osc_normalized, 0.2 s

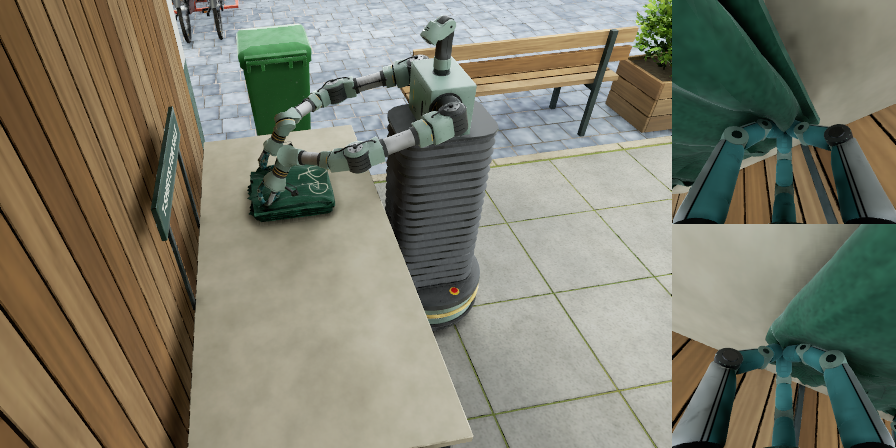R 744 -127 880, 47 0 -88, 0 100 0, 0, tips 0 -11 143, 6 4 142, -4 2 142. L 758 125 880, 48 0 -88, -1 100 0, 0, tips 0 10 143, 6 -4 143, -4 -2 142. Base. Camera 682 1731 2117, -10 -75 -65, -99 16 -4

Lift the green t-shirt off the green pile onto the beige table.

[0.000, 0.000, 0.000, 0.000, 0.000, 0.000, 0.74, 0.000, 0.006, 0.001, 0.000, 0.000, 0.000, 0.000, 0.000, 0.000, 0.000, 0.000, 0.000, 0.000, 0.000, 0.000, 0.75, 0.000, 0.000, 0.000, 0.000, 0.000, 0.000, 0.000, 0.000, 0.000, 0.000, 0.000, 0.000]
